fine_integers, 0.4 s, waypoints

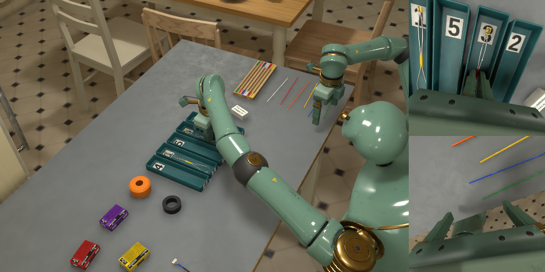R 504 -219 51, 0 0 -100, 0 -100 0, 110. L 757 78 17, 8 2 -100, 16 -99 0, 8. Camera 52 844 1032, 49 -52 -70, -76 -64 -6
50386,-21923,5071,31415,6,0,11000,75727,7834,1746,-31194,-2476,-1341,812

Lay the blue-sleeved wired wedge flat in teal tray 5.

50392,-21918,5073,31415,6,0,11000,74771,8038,5131,-31177,-2475,-1397,906
